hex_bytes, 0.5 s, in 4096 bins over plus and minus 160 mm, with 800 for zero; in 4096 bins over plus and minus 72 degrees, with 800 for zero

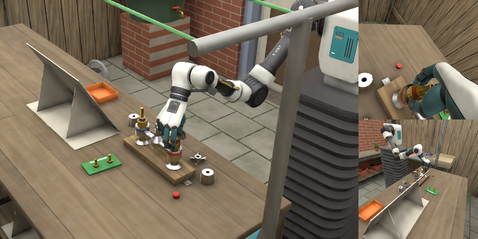R 3 825 1246, 0 100 1, -42 0 -91, 29, tips 16 24 124, 24 68 125, 6 69 125, -9 41 58, -21 40 52. Base. Camera 949, 1 51 86, 100 -2 0

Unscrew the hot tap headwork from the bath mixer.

8028057FD7FD7FA26FDAE7FE82E7EF7F67E97FE7FA7EA7F47F48097F77FC80C7F3800800800
